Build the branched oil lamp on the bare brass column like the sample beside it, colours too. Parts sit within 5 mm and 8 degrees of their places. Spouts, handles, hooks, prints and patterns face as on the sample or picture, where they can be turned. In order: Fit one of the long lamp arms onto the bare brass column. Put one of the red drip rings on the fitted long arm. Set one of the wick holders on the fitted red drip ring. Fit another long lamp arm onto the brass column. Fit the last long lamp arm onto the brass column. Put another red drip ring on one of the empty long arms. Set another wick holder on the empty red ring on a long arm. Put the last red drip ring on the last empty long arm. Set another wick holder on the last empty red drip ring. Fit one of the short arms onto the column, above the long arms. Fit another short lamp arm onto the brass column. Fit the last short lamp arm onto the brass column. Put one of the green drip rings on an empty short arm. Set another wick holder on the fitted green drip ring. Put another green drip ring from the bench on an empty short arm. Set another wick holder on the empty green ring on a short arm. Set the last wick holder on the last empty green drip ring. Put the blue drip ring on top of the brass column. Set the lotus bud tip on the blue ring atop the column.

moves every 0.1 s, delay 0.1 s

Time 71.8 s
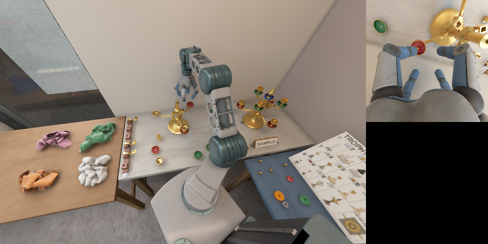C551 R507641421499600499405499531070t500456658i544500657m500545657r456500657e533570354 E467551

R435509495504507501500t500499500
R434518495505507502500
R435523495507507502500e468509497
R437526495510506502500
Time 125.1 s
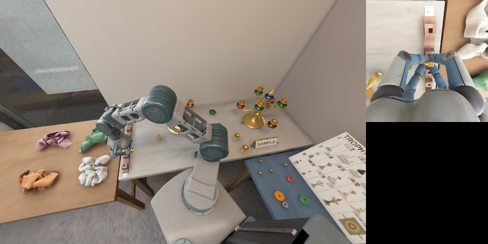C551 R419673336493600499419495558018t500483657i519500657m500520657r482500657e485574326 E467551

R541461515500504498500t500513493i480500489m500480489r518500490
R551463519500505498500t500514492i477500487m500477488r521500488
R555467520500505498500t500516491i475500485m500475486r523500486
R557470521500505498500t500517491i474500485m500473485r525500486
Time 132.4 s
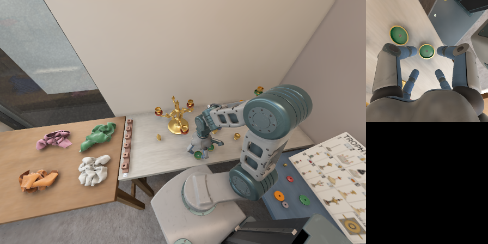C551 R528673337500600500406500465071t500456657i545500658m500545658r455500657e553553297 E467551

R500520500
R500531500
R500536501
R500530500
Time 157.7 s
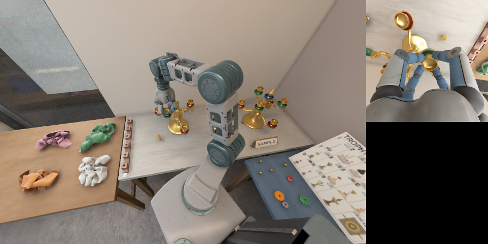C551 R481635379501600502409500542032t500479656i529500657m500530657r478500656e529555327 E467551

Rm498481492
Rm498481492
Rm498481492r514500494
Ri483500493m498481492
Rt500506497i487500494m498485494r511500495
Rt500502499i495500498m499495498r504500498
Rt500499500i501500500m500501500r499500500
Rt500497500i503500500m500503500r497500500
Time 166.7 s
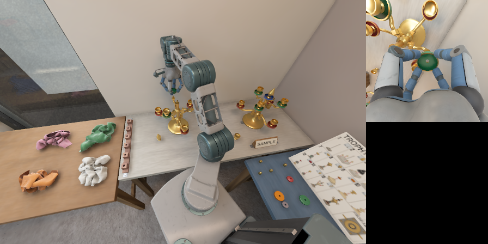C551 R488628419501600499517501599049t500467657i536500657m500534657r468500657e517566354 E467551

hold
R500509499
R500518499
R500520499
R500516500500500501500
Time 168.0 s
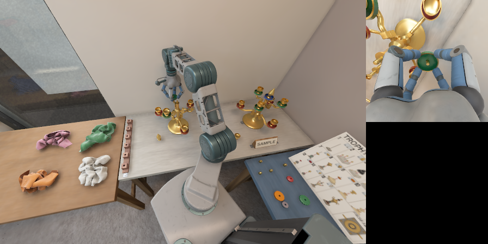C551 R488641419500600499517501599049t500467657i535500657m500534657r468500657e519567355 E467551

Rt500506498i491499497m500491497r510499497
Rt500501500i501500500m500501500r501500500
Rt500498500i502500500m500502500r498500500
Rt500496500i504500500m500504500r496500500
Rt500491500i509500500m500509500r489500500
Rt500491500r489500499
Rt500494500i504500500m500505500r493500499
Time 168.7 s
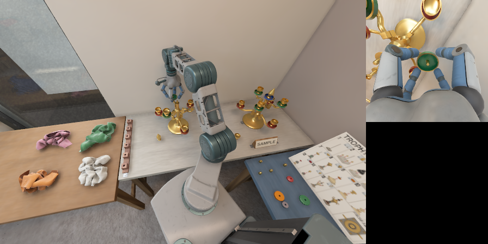C551 R488641419500600499516501599064t500459657i543500657m500542657r460500658e519567355 E467551

R500500500r497500500
R500495500
R500487500
R506479498
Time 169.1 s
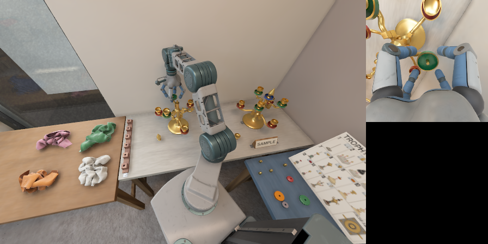C551 R488640419500600499517501599070t500455657i545500657m500544657r455500657e519567355 E467551

R517476494
R534480488
R550489482
R560497479
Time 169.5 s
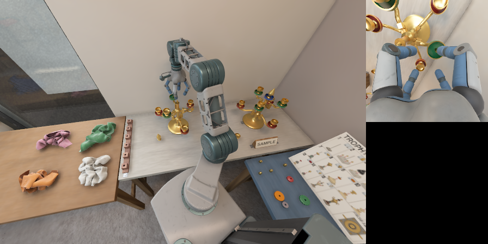C551 R498631415500600499516501599071t500455657i545500657m500545657r455500658e524563350 E467551

R563503477e541489470
R563508476500501500500e539491470
R562512474e535492470
R560516473500500500500
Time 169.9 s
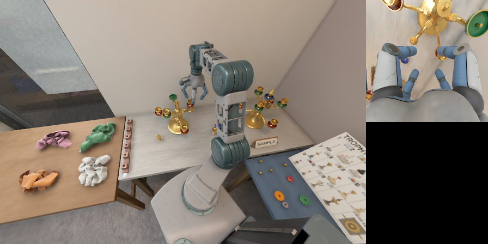C551 R525633405500600500517500599071t500455657i545500657m500545657r455500658e540558338 E467551

R558519473
R558521472
R557522472
R556524472
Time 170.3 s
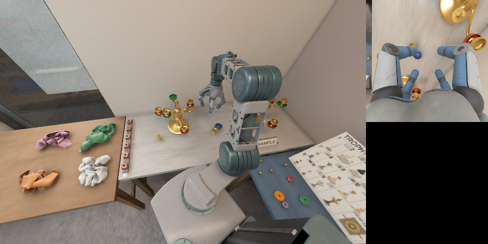C551 R550642393500600500517500599071t500455657i545500657m500545657r455500658e553555326 E467551

R555525471
R555526471
R555526471
R553527472e523505488
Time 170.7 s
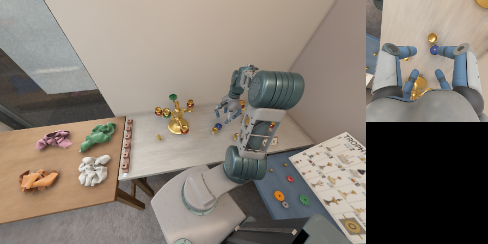C551 R574653380500600500517500599071t500455657i545500657m500545657r455500658e562555318 E467551

R550527473
R542525477
R530521484
R517515491
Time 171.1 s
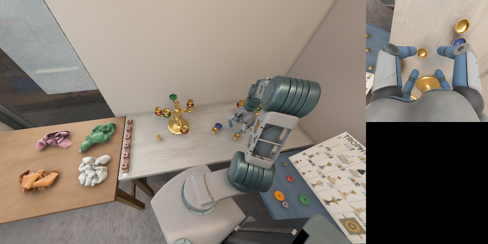C551 R593664370499600499517501599071t500455657i545500657m500545657r455500658e571557315 E467551

R507509496
R501505499
hold
hold
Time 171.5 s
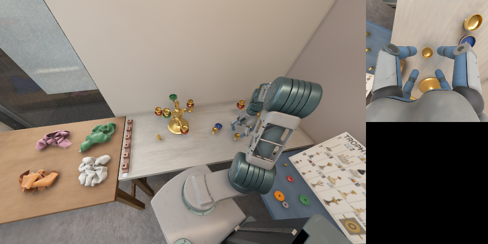C551 R596668368500600499517501599071t500455657i545500657m500545657r455500658e574559315 E467551

R500500501501500500500
hold
R500500500
hold
hold
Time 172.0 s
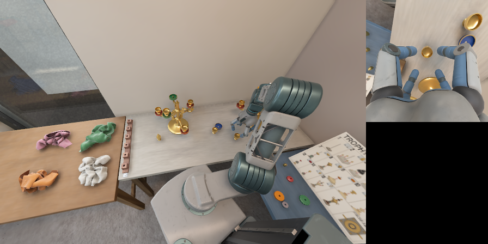C551 R596668368500600500517500599071t500455657i545500657m500545657r455500658e574559315 E467551

R500509500t500510500i490500500m500490500r510500500
R500520500t500503500i495500499m500495499r506500499
R500531501t500503500i497500500m500497500r504500500
R499536501t500504500i496500500m500496500r505500500
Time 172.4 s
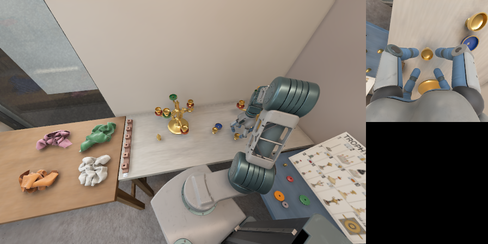C551 R596673368500600500517500599060t500460657i539500657m500539657r461500657e575560317 E467551

R499530500t500504500r504500500
R500520500t500504500
R500510499t500503499i495500499m500495499r505500498
Rt500508498i489500497m500489497r513500496
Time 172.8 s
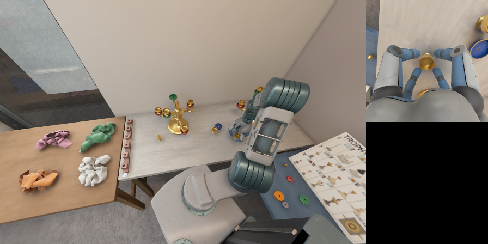C551 R596685368500600500517500599052t500465657i536500657m500535657r465500657e578565325 E467551

Rt500502500i497500500m500497500r503500500
Rt500498501i503500501m500503501r496500501
Rm500506502r493500502
hold
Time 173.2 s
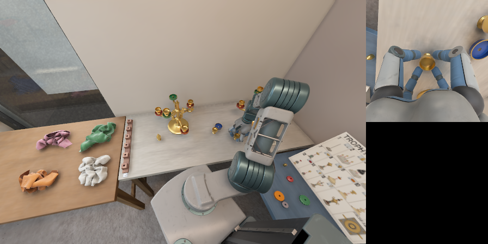C551 R596685368500600500517500599046t500467657i532500657m500532657r468500656e578565325 E467551

Rt500504501i497500501m500496501r503500501
Rt500504500
Rt500505500i496500500m500495500r504500500
Rt500505500i495500500m500494500r505500500
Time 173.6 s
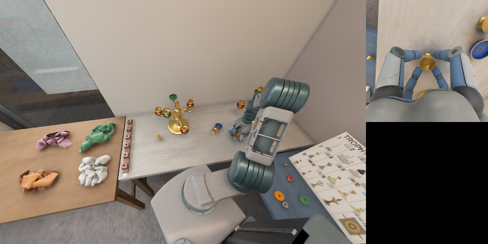C551 R596685368500600500517500599042t500469657i531500658m500530658r469500657e578565325 E467551

Rt500505500i495500500m500494500r505500500
Rt500505500i495500500m500494500r505500500
Rt500501500i499500500m500498499r501500500
Rt500505498i492500497m500491496r507500497
Rt500510495i485500493m500484492r514500493
Rt500513494i480500491m500480490r518500491
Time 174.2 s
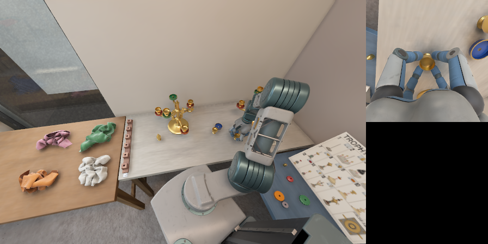C551 R596685368500600500517500599034t500474658i528500658m500526658r473500657e578565325 E467551

R500498500
R500491500m500481491
R499482501r517500493
R492469503
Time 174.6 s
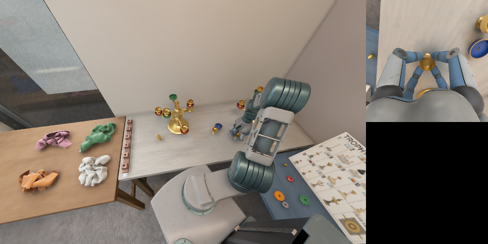C551 R596683368500600500517500599032t500474657i527500657m500525657r474500657e577564324 E467551

R484459507
R472455513e481486483
R462456518
R454461521
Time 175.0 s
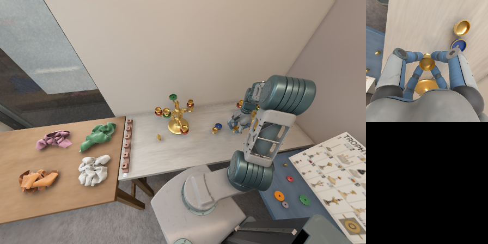C551 R587665372500600501517499599032t500474657i527500657m500525657r474500657e571558317 E467551

R450467523499500500500
R448472524
R447475525
R446477525
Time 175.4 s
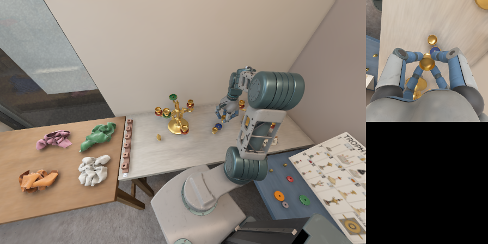C551 R566652382500600500517500599032t500474657i527500657m500525657r474500657e562555317 E467551

R445477525
R445477525
R446478525
R446478525
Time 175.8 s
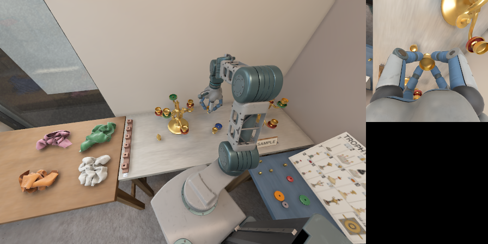C551 R543642393500600500517500599032t500474657i527500657m500525657r474500657e552554324 E467551

R446477525e476507525
R446478525e475509528
R446478525500500500500
R445479525
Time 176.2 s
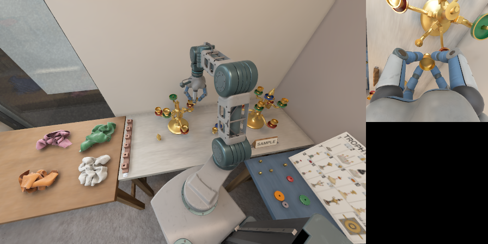C551 R520632404500600499517501599032t500474657i527500657m500525657r474500657e542557334 E467551

R445481525499500500500
R447484524
R452488523
R463495517
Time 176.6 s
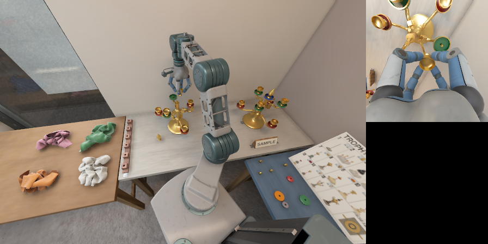C551 R497624414501600498517502598032t500474657i527500657m500525657r474500657e527561348 E467551

R475501511
R488503506
R496503503
R499503501
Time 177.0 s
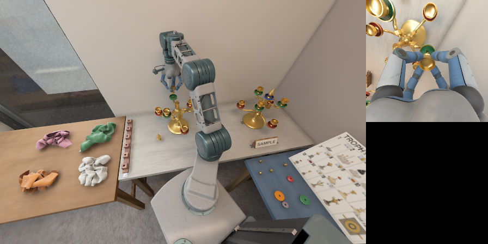C551 R487624419501600498517502599032t500474657i527500657m500525657r474500657e517565355 E467551

R500501500
hold
hold
hold
R500507500
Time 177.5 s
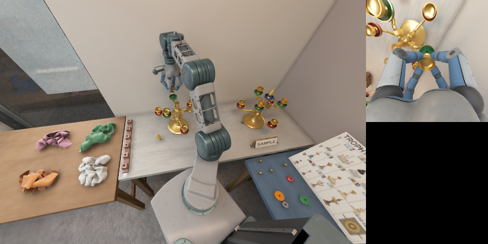C551 R487625419500600498517502598032t500474657i527500657m500525657r474500657e517565355 E467551

R501514500
R501515500
R501514500e503504501
R500511500
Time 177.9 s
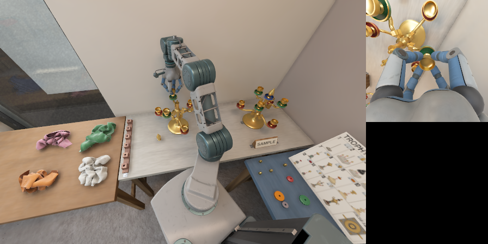C551 R487630419500600498517502598032t500474657i527500657m500525657r474500657e517565355 E467551

R501509500
R500509500
R500508499
R500505499
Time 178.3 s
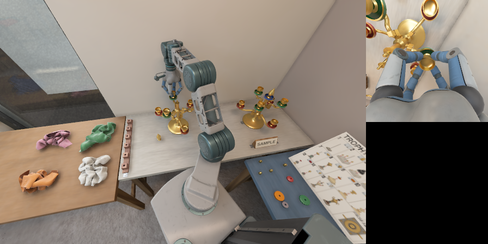C551 R488634419500600498517502598032t500474657i527500657m500525657r474500657e518566355 E467551

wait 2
Rt500506497i490500496m500490496r509500496
Rt500499500i501500500m500499500r499500500
Rt500498500i502500500m500502500r498500500
Rt500496500i504500500m500504500r496500500
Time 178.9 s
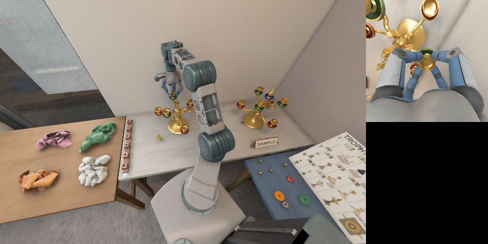C551 R488635419500600498517501599035t500473657i528500658m500527658r473500657e518566355 E467551

Rt500490500i510500500m500511499r490500500
Rt500482500i518500500m500521499r483500500
Rt500486500i514500499m500515499
Rt500492500i508500500m500508500
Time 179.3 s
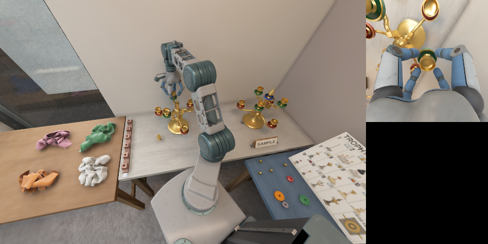C551 R488635419500600498517502599064t500459657i541500658m500542657r460500657e518566355 E467551

Ri502500500
hold
R500495500
R500486500
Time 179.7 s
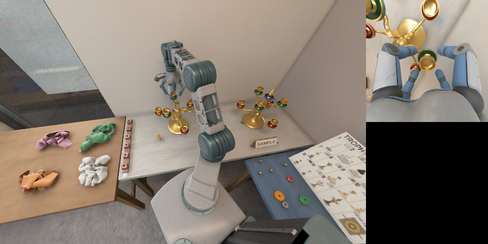C551 R488635419500600498517502599072t500455657i546500658m500546657r455500657e518566355 E467551

R505479497500502500500
R516476490500506500500
R531477481501512500500
R545480472501519500500
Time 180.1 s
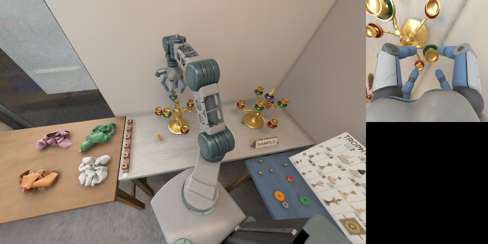C551 R492626416500600499523501597072t500455657i546500658m500546657r455500657e520564352 E467551

R554483466501524500500
R556486464500527500500
R556487464500527500500
R554489465499524500500e533491460
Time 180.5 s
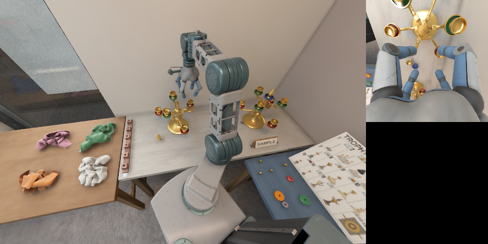C551 R514619402500600501556500583072t500455657i546500658m500546657r455500657e535555335 E467551

R547491470499519500500e527494467
R535493478499513500500e518496476
R521495486499508499500
R511498493499504499500
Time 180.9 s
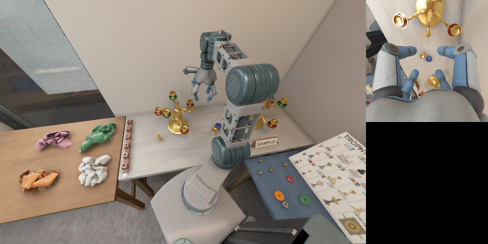C551 R532616390500600501575500566072t500455657i546500658m500546657r455500657e546551320 E467551

R505499497
hold
hold
hold
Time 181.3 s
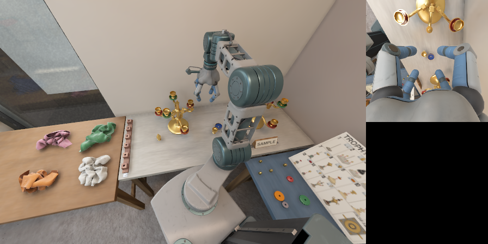C551 R534615389500600500576500565072t500455657i546500658m500546657r455500657e548551318 E467551

hold
hold
R501500500500501500500
R505501501500503500500
R510501501500505500500
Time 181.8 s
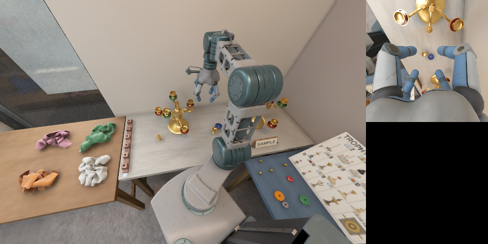C551 R535615389500600500577500564072t500455657i546500658m500546657r455500657e548551318 E467551

R516501501500507500500
R521501501500509500500
R526502500500512500500e502499497
R531502499500514500500e501499497
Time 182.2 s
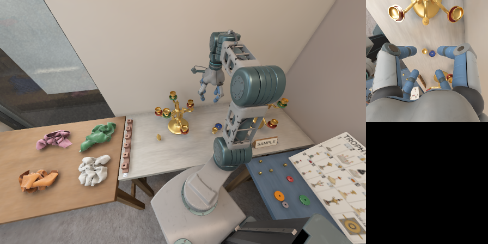C551 R542616389500600500584500555072t500455657i546500658m500546657r455500657e549551318 E467551

R535502498500516500500e501499496
R539502495500518500500e502499496
R543503492500521499500e502499495
R545503488500523499500e502499494
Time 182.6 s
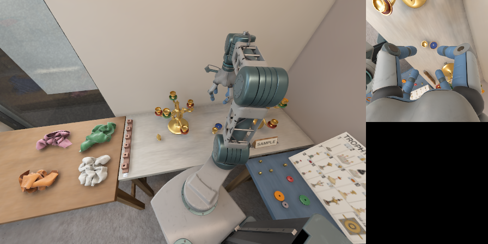C551 R558617388500600500595501532072t500455657i546500658m500546657r455500657e550551316 E467551

R547504484500524500500e500499494
R548504479500525500500e499500494
R548504475500527499500e498500493
R547504469500528499500e497499493
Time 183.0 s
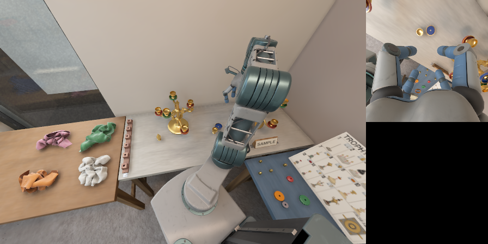C551 R578619380499600500600501496072t500455657i546500658m500546657r455500657e550550314 E467551

R545505464500529499500e495499494
R542505460500530499500e494500494
R538505456499531499500e493500495
R534505451499531499500e491500496
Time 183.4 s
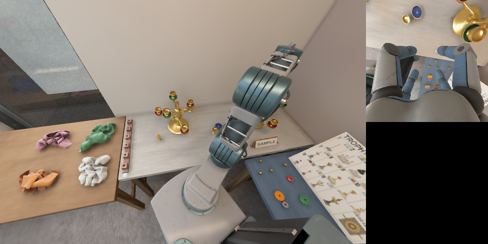C551 R597621364500600501589501454072t500455657i546500658m500546657r455500657e549550311 E467551

R529505449499531500500e490500497
R523505447499531500500e489500499
R518506446499531499500e488500500
R512506446499531499500e488500500
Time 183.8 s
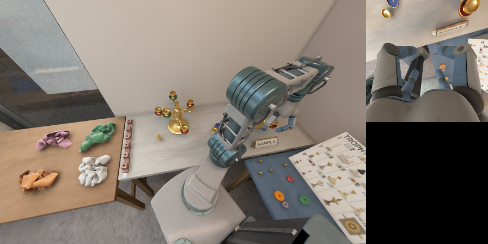C551 R608623342499600501558501419072t500455657i546500658m500546657r455500657e545550310 E467551

R506505447499530499500e488500502
R502505448499529500500e489501504
R497506451499528500500e489501505
R493506454499527500500e490501506
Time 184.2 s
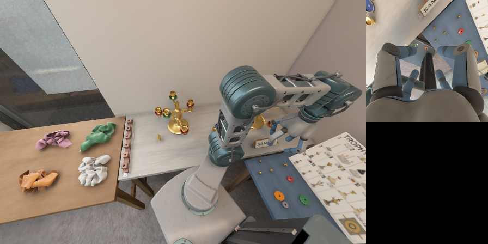C551 R611625319500600501518501402072t500455657i546500658m500546657r455500657e540550310 E467551

R490505457499525500500e490500506
R488504461499523500500e492500506
R487504465499522500500e493501507
R486504470499520500500e494501507
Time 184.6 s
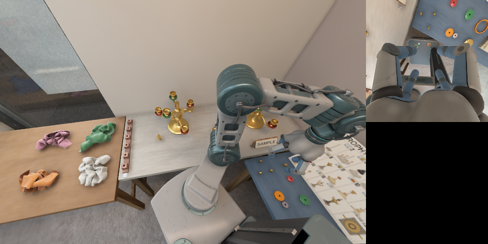C551 R606628301500600501482501402072t500455657i546500658m500546657r455500657e536551313 E467551

R485504474499518500500e495501506
R486504477499516500500e496500506
R488503481499513500500
R489502486499511501500
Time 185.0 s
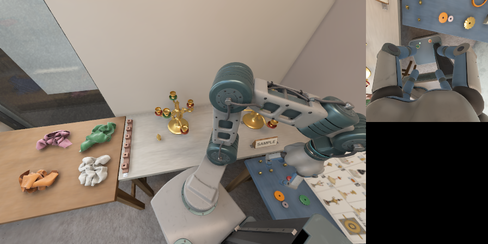C551 R600630290501600501457501410072t500455657i546500658m500546657r455500657e534551316 E467551

R491501489499509501500
R494501492500506500500
R496501495500503500500
hold
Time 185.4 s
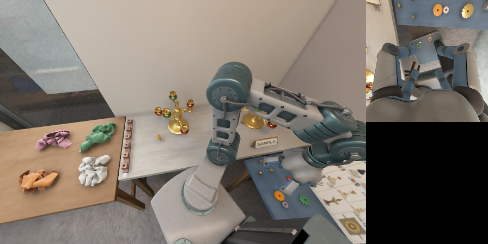C551 R597630286500600500447500415072t500455657i546500658m500546657r455500657e533551317 E467551

hold
hold
B500500498
B498500492
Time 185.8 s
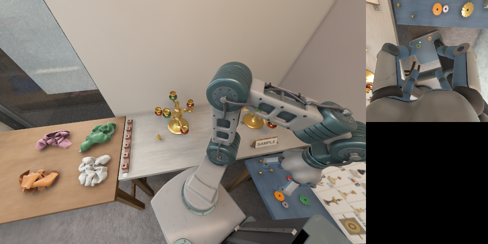C551 R596630286500600500447500415072t500455657i546500658m500546657r455500657e533551317 E467551

B495500481
B493500470
B491500461
R500500499 B489500452
